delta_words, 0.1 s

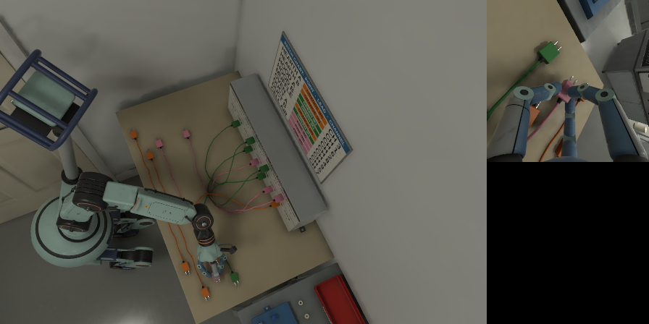R 16 1439 108, 22 71 -67, -72 -35 -60, 16, tips 0 -20 146, 7 4 141, -15 14 145. Base. Camera 1478, 8 93 35, 100 -8 0

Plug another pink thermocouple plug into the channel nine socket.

R up 14 away 2 close 11t500505498i504502502m501493498 B500500500
